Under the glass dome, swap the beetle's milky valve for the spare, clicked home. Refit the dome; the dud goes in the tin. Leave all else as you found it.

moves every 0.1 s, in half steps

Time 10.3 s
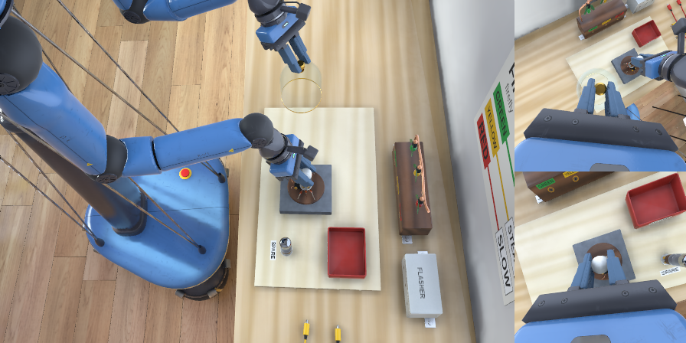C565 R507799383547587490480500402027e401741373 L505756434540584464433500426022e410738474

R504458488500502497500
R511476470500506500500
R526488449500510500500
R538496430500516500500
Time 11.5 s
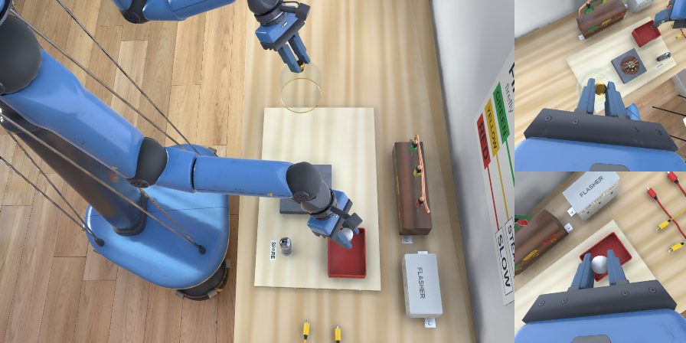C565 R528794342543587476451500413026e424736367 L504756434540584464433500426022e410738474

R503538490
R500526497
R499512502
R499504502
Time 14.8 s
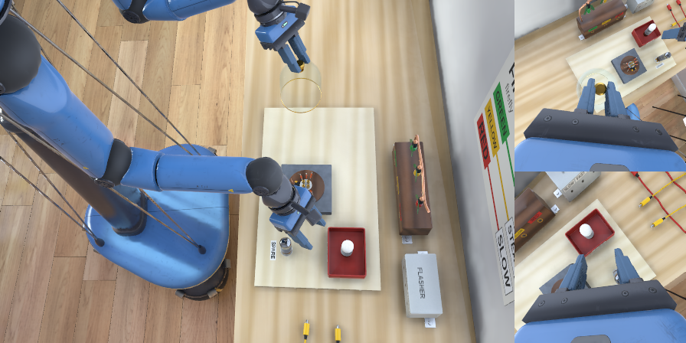C565 R505792344541588475448500414051e402740370 L504756434540584464433500426022e410738474

R423504494
R450514496
R474522497
R490520500
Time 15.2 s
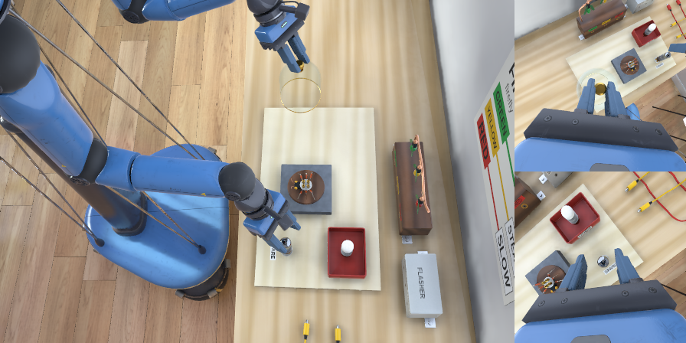C565 R493794343540589476448500415051e391741372 L504755434540584464433500426022e410738474

R498512499
R500504500
R500500500
hold
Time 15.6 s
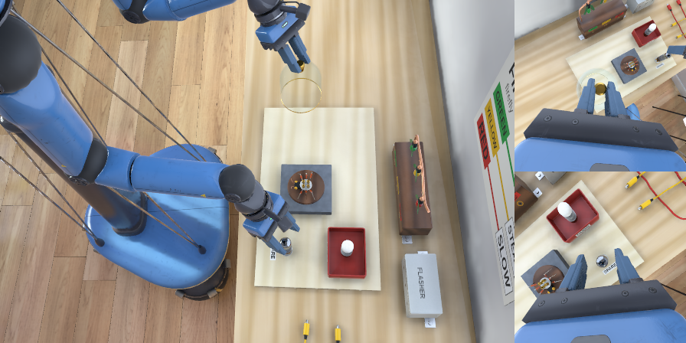C565 R493796343539589476448500415051e391741372 L504756434540584464433500426022e410738474

hold
R500510500
R500524500
R501534498
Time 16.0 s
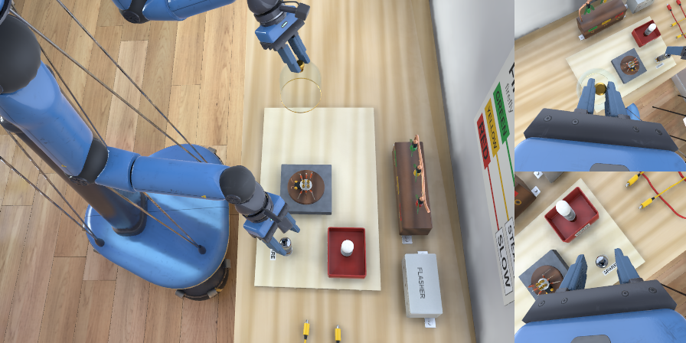C565 R493799343539589476448500415051e391741372 L504756434540584464433500426022e410738474

R503540500
R500542500
R499538502
R497528500
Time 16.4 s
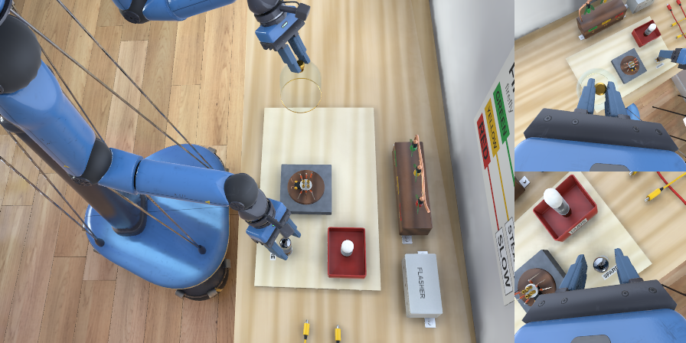C565 R493807343539589476448500415051e393741372 L504756434540584464433500426022e410738474

R497516500
R500506500
hold
hold
hold
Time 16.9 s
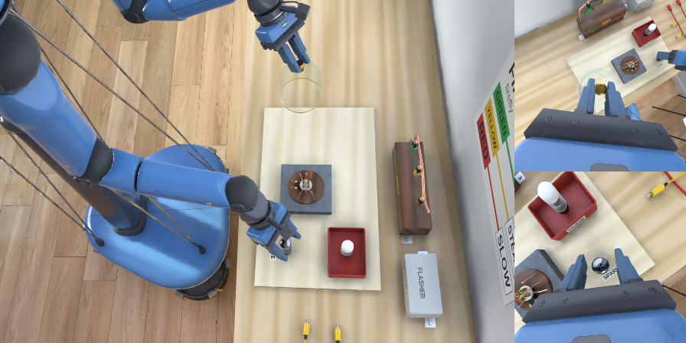C565 R493810343540589476448500415051e393741372 L504756434540584464433500426022e410738474

R500500500502500501469
hold
hold
hold
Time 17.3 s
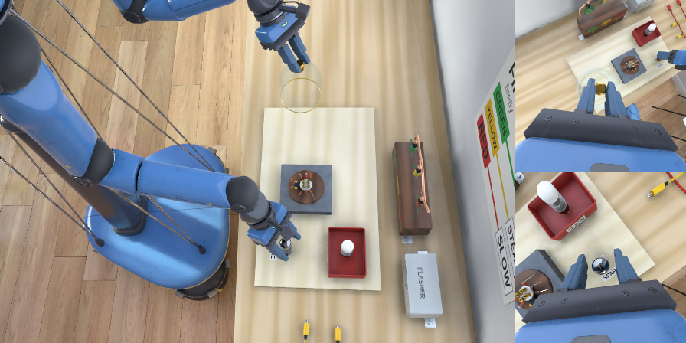C565 R493810343539589476448500415042e394741372 L504756434540584464433500426022e410738474

hold
hold
hold
R497498500500500500492
R497492500
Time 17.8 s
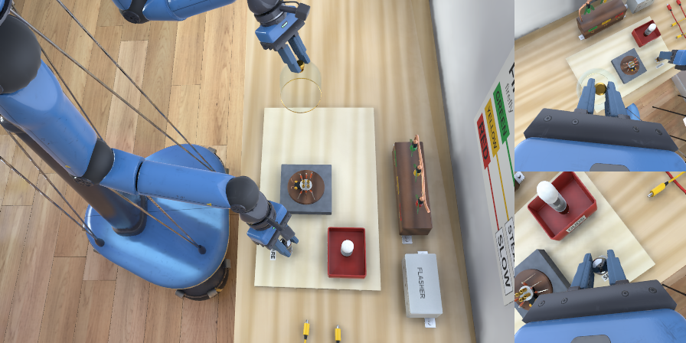C565 R493810343539589476448500415027e393741372 L504756434540584464433500426022e410738474

R500482500
R500466500
R499450502
R501436506
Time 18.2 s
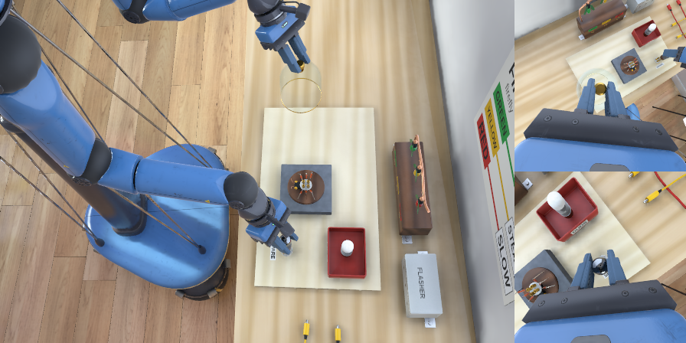C565 R493803343539589476448500415027e392741372 L504756434540584464433500426022e410738474

R504430514
R511442534
R521464560
R527484581
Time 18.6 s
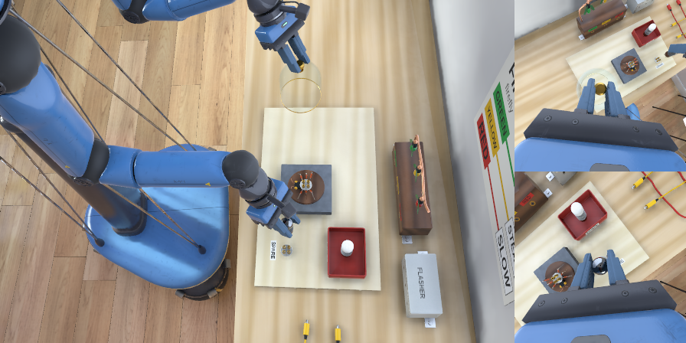C565 R496791351539589476448500415027e393741371 L504756434540584464433500426022e410738474

R531494592
R532498597500500500500
R532500597
R528504584
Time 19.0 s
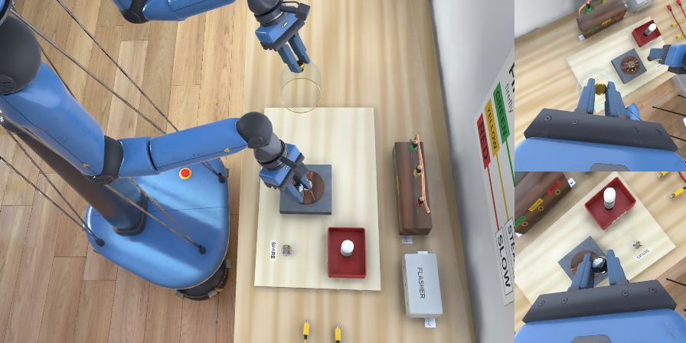C565 R502790369539589475447499415027e401740373 L504756434540584464433500426022e410738474

R521508566
R513512541
R507516521
R502516507
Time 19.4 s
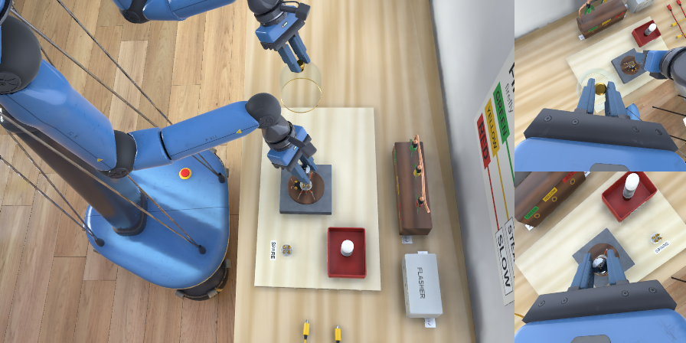C565 R506793382539589476448500415027e406740375 L504756434540584464433500426022e410738474

R499512502
R497506500
hold
R500500500
hold
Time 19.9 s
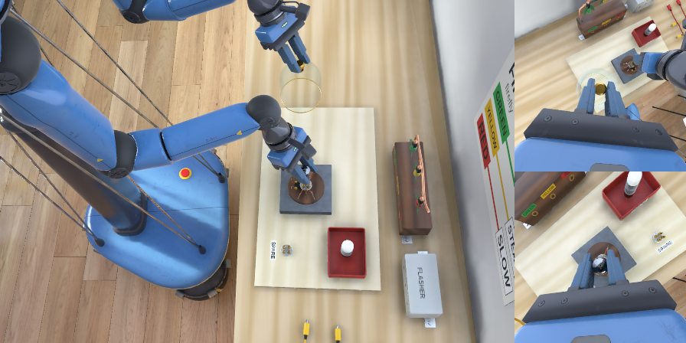C565 R506795382539589476448500415027e406740375 L504756434540584464433500426022e410738474

hold
R500506500500500500505
R501512498
R503514500
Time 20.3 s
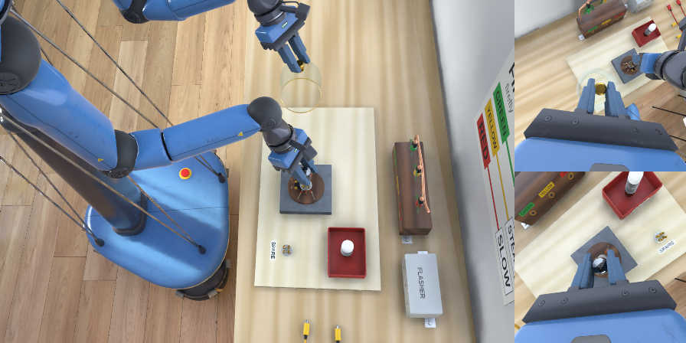C565 R507797382539589476448500415027e407740375 L504756434540584464433500426022e410738474

R500512500
R500512500
R500512500
R500514500
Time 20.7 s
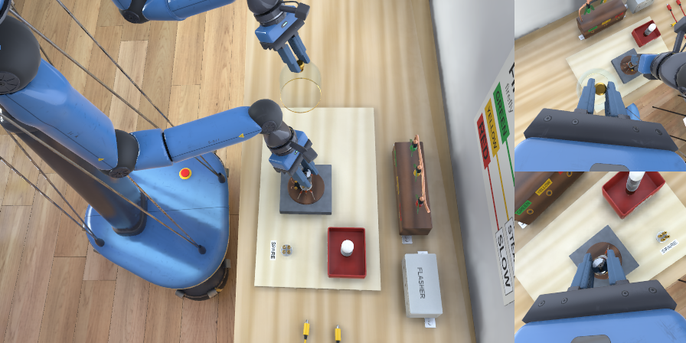C565 R507799382539589476448500415027e407740375 L504755434540584464433500426022e410738474

R500516500
R500520500
R500520500
R500518500
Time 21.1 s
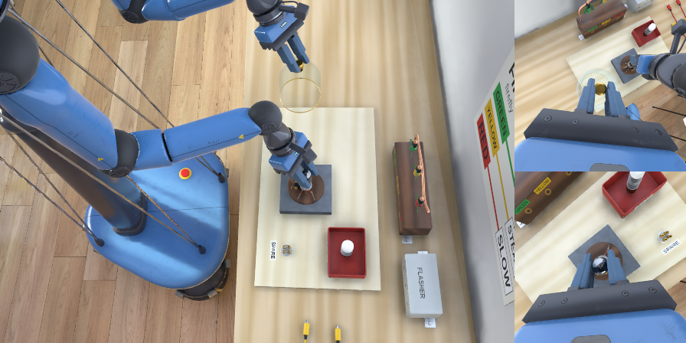C565 R507801382539589476448500415027e407740375 L504755434540584464433500426022e410738474

hold
hold
R499508502
R499504502
R499500502
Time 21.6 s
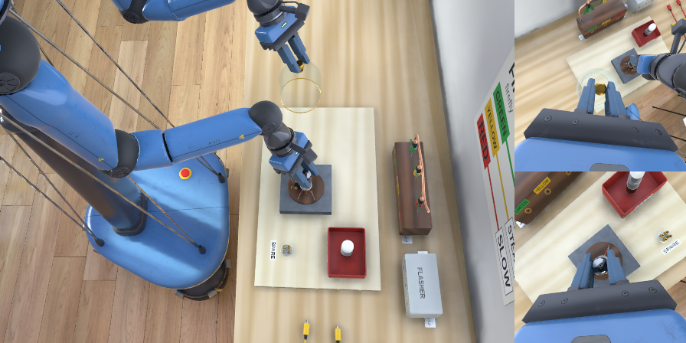C565 R507801382539589476448500415027e407740375 L504756434540584464433500426022e410738474

R499496502
hold
hold
R499496502501500498525
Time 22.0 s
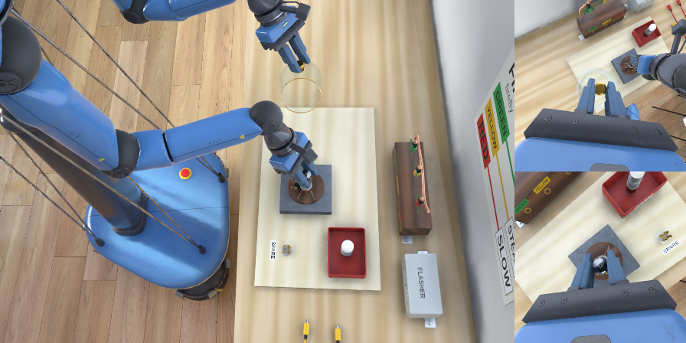C565 R507801382539589476448500415027e407740375 L504756434540584464433500426022e410738474

hold
hold
hold
hold
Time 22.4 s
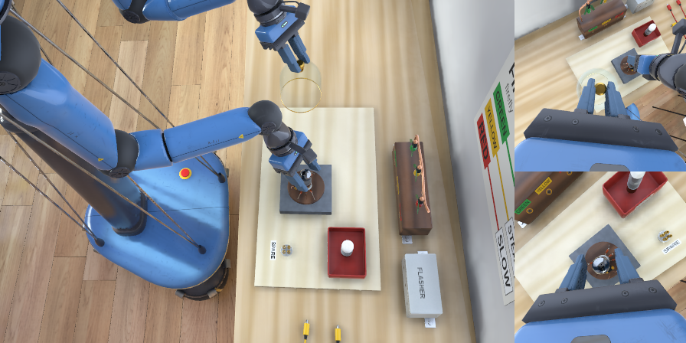C565 R507800383539589476448500415052e407740375 L504755434540584464433500426022e410738474

hold
R498496499
R493486502
R487472507
R477454512
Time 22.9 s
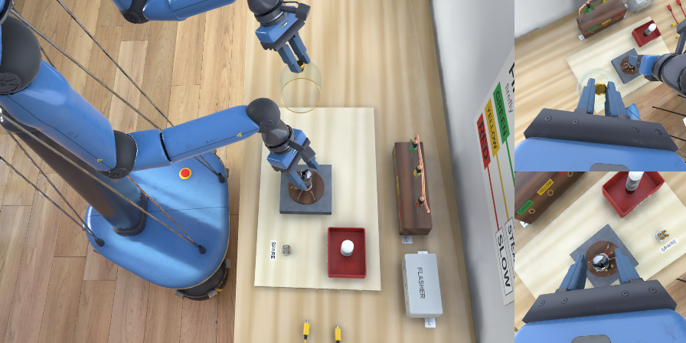C565 R506798383539589476448500415052e406740375 L504756434540584464433500426022e410738474

R472440513 L498498499
R473440499500502500500 L498498483500504500500
R476450478499504502500 L499496463500506500500
R483466448499506502500 L500496436500512500500
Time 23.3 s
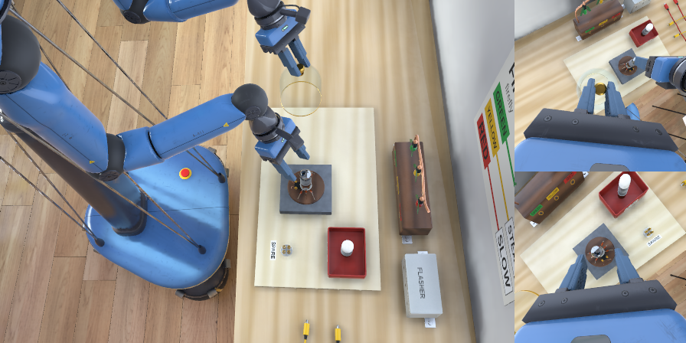C565 R500785383539589475447500415052e401740373 L504755430539584463431500428022e411738473

R487476420498508499500 L502498414500516500500
R490480407498508499500 L502496399500518500500
R489478404498510499500 L501496393500520500500
R486478402498510499500 L499496392498520499500
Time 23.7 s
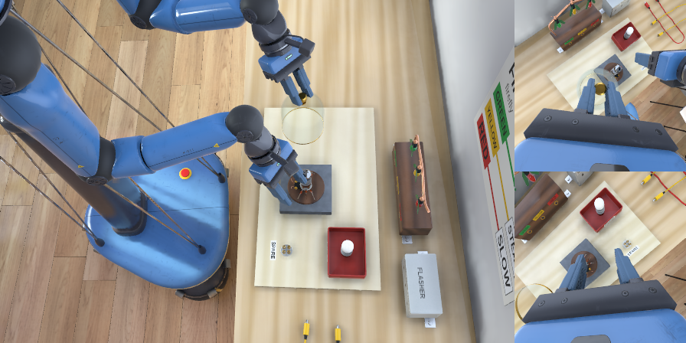C565 R497780364538588473441500419052e396741372 L505755408533585458422500438022e418735466

R488478403498510499500 L499496396498520499500
R488478403498510499500 L499496405500518500500
R488480406498510499500 L499496418500516500500
R489482417498508499500 L499504443498512499500
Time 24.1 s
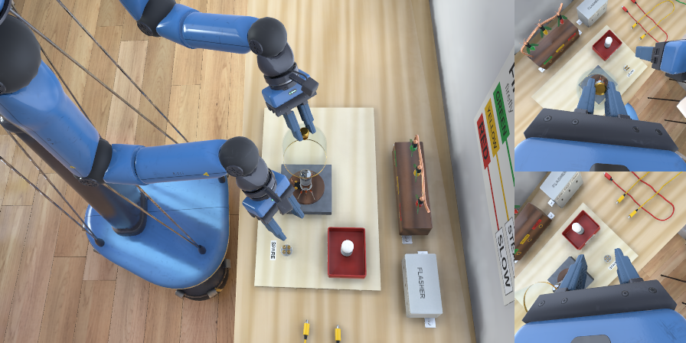C565 R495775342537588470436500423052e396741371 L505755387527584454414500449022e425731456

R491484434498506499500 L499514469
R494488457497506500500 L499514489500502500500
R498492478 L500508500
R499496492 L500502503
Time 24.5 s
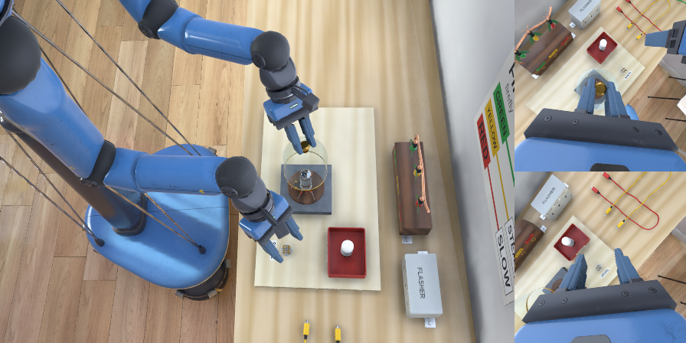C565 R493773331536588468433500426052e398741370 L505758383526584453412500452022e426730454

hold
hold
hold
L499514502
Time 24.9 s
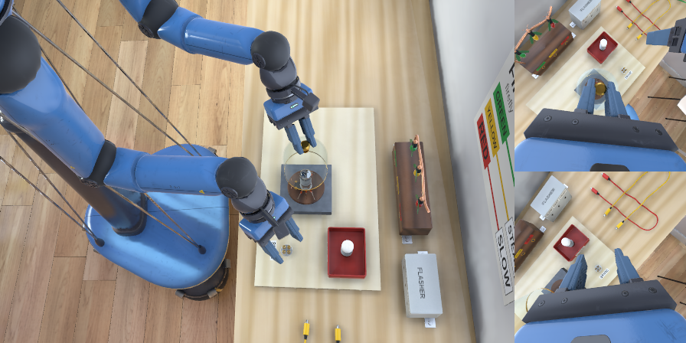C565 R493773331535588467433500426052e398741370 L505759383526584453413500452022e426730454

L499532502
L500554503
L500570503
L500574503
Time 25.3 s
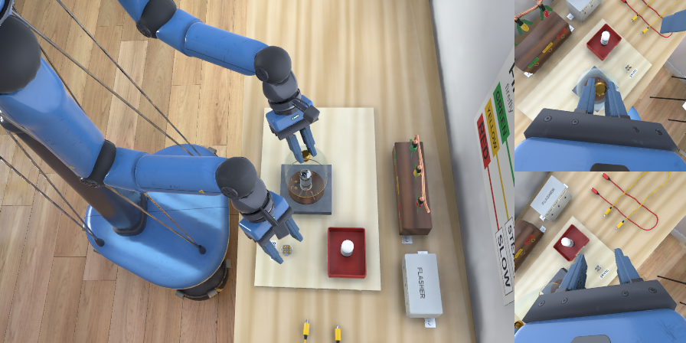C565 R493773331535588467433500426052e398741370 L505772383526584453412500452022e425731456

L500566500
L497548500
L497528500
L499516502
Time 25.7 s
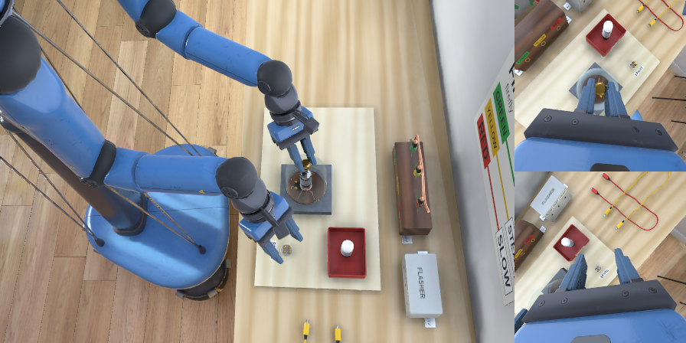C565 R493773331535588467433500426052e398741370 L505782383526584453413500452022e424731456

L500512500
hold
hold
L499498502
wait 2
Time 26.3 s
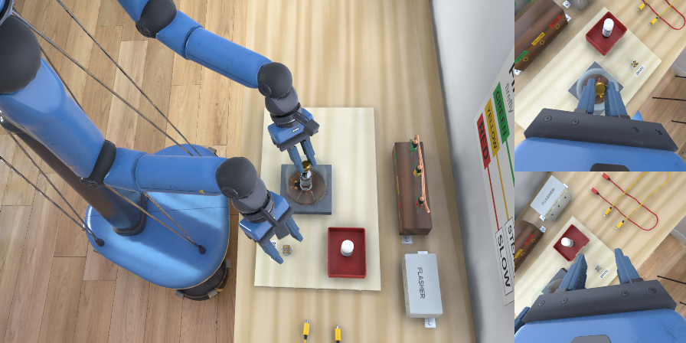C565 R493773331535588467433500426052e398741370 L505784383526584453413500452022e424731456

hold
L500498500500500500538
hold
hold
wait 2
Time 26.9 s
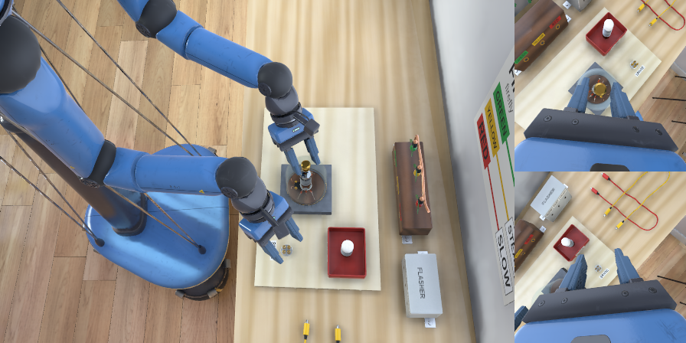C565 R493773331535588467433500426052e398741370 L505783383526584453413500452047e424731456

hold
hold
hold
L497494503
L494484511
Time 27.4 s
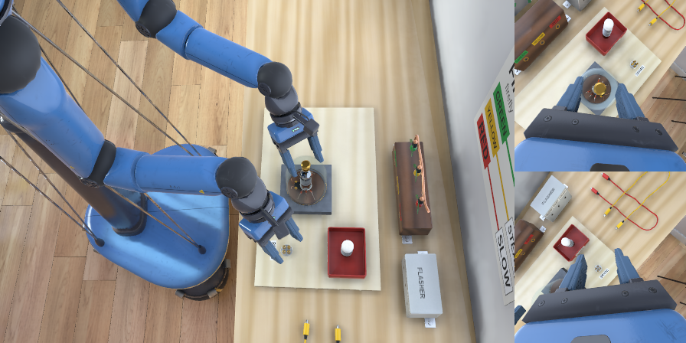C565 R493773331535588467433500426052e398741370 L505783383526584453413500452060e424731456

L488468518
L479452529
L470442537502498501500
L461438543503496503500
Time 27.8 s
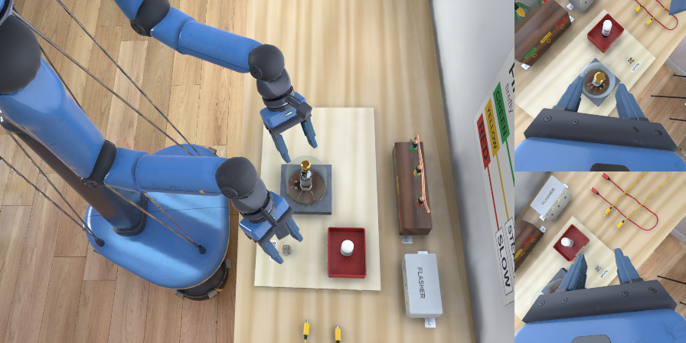C565 R493773331535588467433500426052e398741370 L502775388526584453413500451060e419734460

L460442540505496504500
L465452534
L474466526503498503500
L483480515
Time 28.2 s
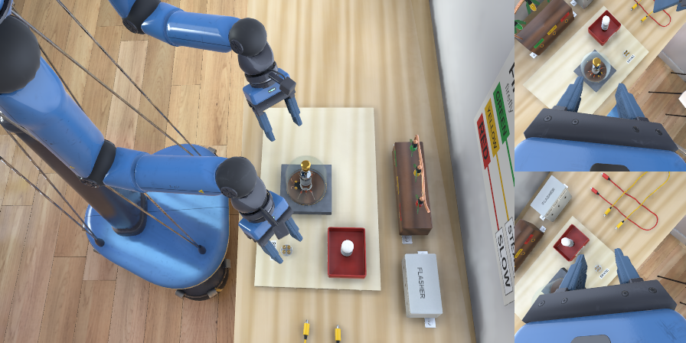C565 R493772331535588467433500426052e398741370 L493763397526586456414500449060e414736464

L492490507
L497496503
hold
hold
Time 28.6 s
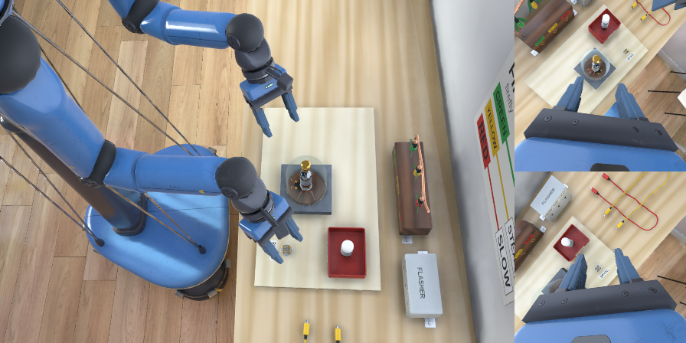C565 R493773331535588467433500426052e398741370 L492761398526586457414500449060e414737464

hold
hold
hold
hold
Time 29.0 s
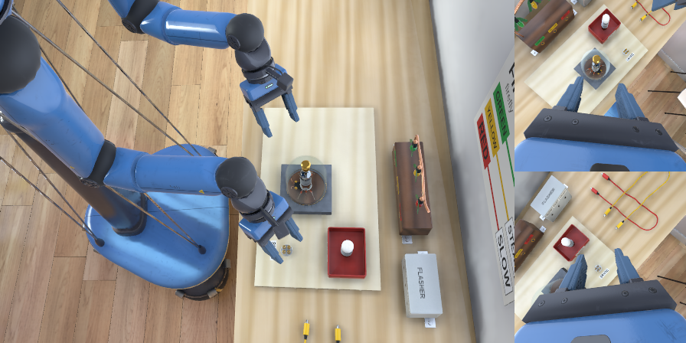C565 R493773331535588467433500426052e398741370 L492761398526586457414500449060e414737464

hold
hold
hold
hold
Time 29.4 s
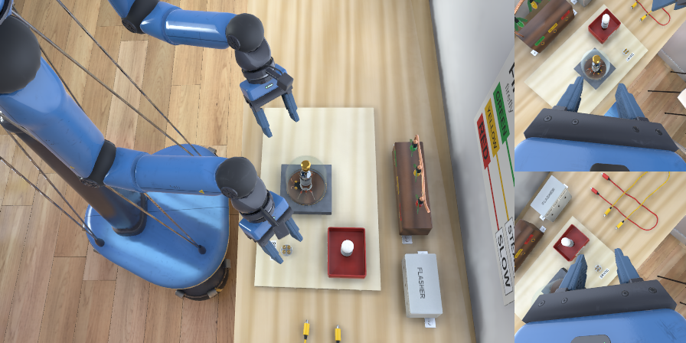C565 R493773331535588467433500426052e398741370 L492761398526586457414500449060e414737464

done
